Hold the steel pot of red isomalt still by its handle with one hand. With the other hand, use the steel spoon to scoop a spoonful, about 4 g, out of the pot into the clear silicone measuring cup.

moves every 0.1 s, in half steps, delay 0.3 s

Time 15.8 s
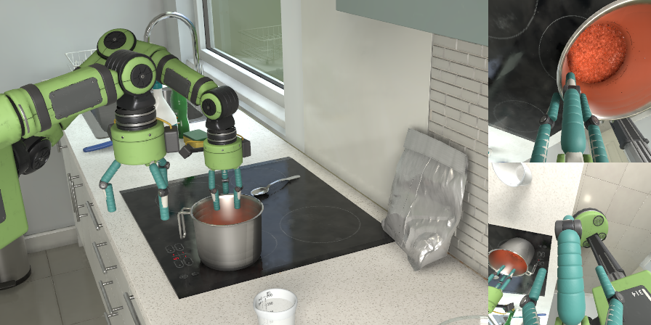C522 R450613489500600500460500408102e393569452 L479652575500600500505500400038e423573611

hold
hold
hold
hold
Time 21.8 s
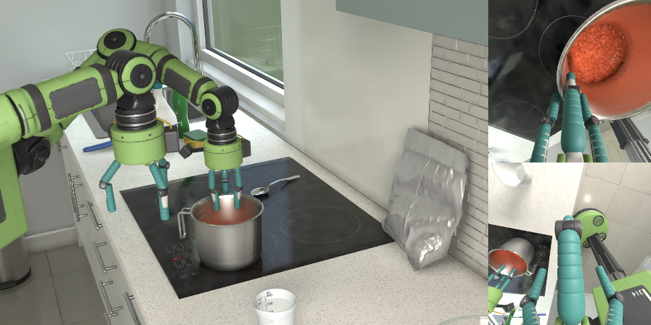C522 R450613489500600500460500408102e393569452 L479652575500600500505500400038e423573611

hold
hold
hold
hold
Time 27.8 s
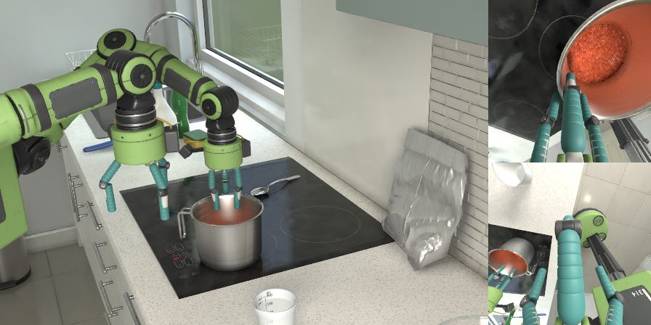C522 R450613489500600500460500408102e393569452 L479652575500600500505500400038e423573611

hold
hold
hold
hold
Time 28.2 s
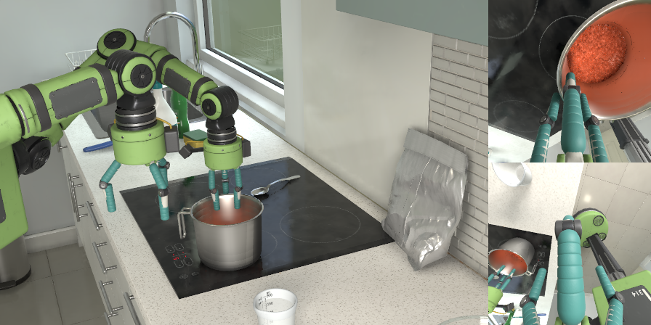C522 R450613489500600500460500408102e393569452 L479652575500600500505500400038e423573611

hold
hold
hold
hold
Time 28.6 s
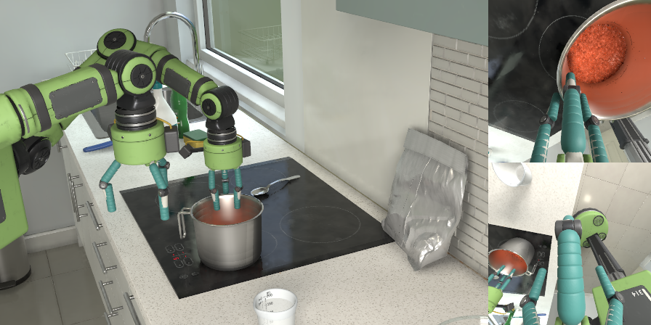C522 R450613489500600500460500408102e393569452 L479652575500600500505500400038e423573611

hold
hold
hold
hold
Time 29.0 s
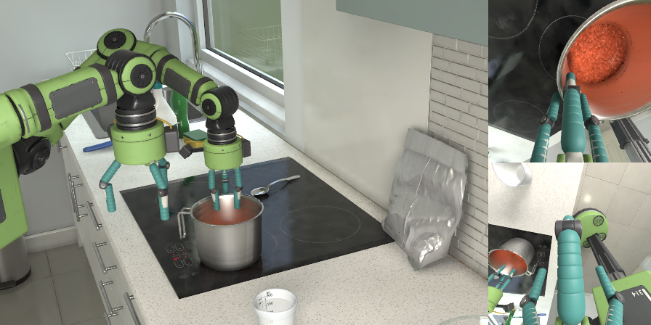C522 R450613489500600500460500408102e393569452 L479652575500600500505500400038e423573611

hold
hold
hold
hold
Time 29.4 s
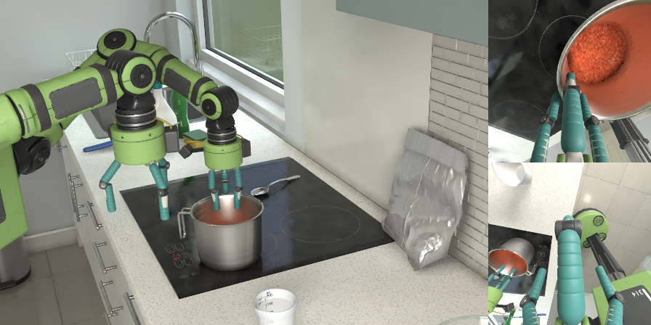C522 R450613489500600500460500408102e393569452 L479652575500600500505500400038e423573611

hold
hold
hold
hold
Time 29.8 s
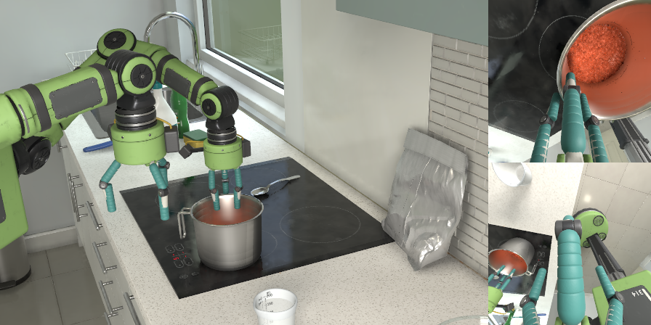C522 R450613489500600500460500408102e393569452 L479652575500600500505500400038e423573611

hold
hold
hold
hold
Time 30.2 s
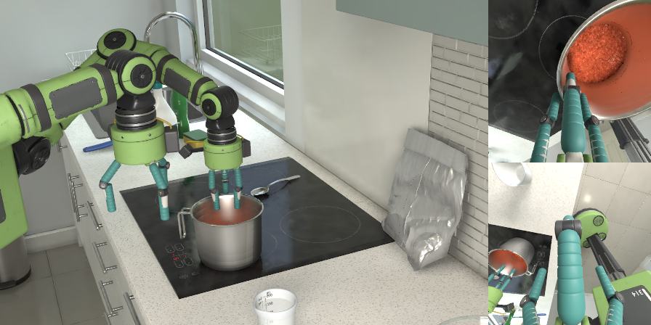C522 R450613489500600500460500408102e393569452 L479652575500600500505500400038e423573611

hold
hold
hold
hold
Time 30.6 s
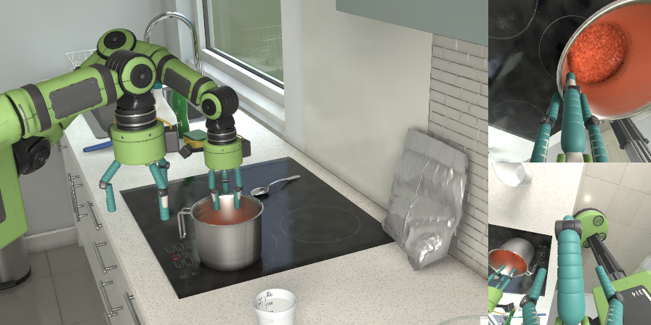C522 R450613489500600500460500408102e393569452 L479652575500600500505500400038e423573611

hold
hold
hold
hold
